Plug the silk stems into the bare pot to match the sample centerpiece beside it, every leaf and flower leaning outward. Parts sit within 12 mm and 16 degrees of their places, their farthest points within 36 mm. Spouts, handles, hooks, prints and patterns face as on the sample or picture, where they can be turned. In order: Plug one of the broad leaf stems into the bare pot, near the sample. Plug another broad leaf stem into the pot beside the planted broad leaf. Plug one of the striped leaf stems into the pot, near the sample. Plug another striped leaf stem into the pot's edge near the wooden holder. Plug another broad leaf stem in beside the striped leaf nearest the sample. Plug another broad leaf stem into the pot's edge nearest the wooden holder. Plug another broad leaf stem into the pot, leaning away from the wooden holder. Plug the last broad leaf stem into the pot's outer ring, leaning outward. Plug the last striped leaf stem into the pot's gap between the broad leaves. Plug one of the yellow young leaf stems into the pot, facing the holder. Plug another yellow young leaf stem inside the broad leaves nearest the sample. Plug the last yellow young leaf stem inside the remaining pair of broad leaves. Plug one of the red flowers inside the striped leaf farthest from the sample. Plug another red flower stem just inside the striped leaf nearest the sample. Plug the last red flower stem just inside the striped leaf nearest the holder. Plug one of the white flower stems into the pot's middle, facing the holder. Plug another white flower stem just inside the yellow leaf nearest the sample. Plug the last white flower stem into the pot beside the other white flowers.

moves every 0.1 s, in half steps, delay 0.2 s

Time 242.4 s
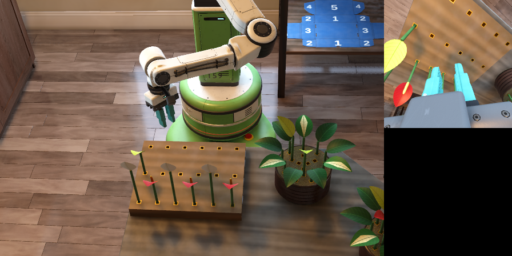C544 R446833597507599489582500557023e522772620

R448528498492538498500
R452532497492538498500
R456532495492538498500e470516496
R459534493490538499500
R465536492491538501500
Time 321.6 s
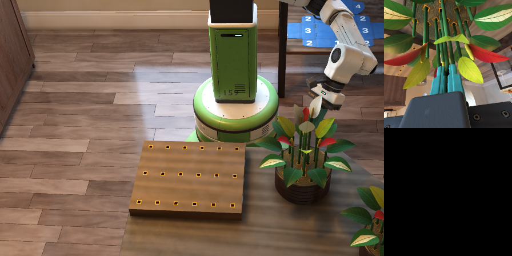C544 R559828577457584467561500421006e580780679

R500508500
R500508500
hold
hold
hold
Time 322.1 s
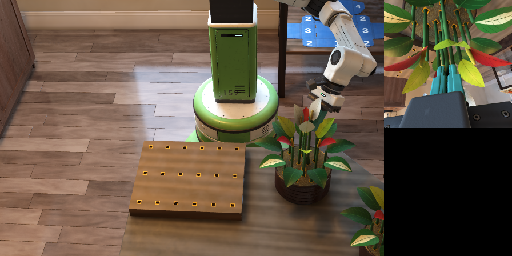C544 R559830577457584467561500421006e580781679

R500514500501508502500
R500524500501514502500
R498530501503516501500
R497532502502514499500
R496534500
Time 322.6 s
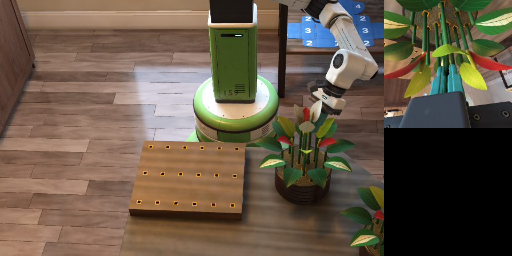C544 R559832577454584470556500417006e580782677

R496532500
hold
R498514501
hold
hold
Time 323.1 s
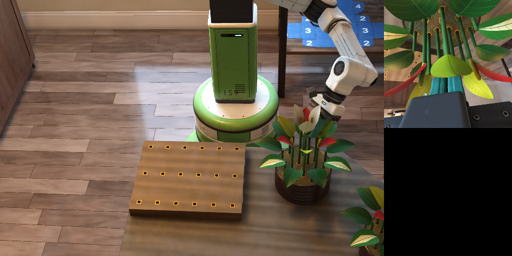C544 R559837577453583472552500414007e578784676

R498506501502488499500
R499500503502478499510
R499500503502482499506e499498514
hold
hold
R500498500
